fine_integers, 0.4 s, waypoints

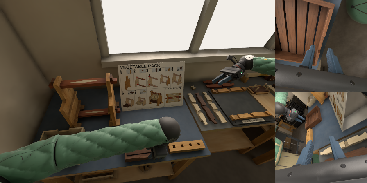R 779 -302 211, -18 88 -43, 86 -6 -50, 40. L 518 177 90, 1 21 -98, -100 8 0, 30. Camera 327 293 711, 67 -17 -72, -22 -98 2
77863,-30173,21074,-16978,-11485,-4942,3972,51804,17747,8987,-20258,21896,2168,2971

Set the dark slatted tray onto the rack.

77828,-30161,21113,-16980,-11486,-4945,3972,51784,19039,2163,-20227,21868,2110,2971
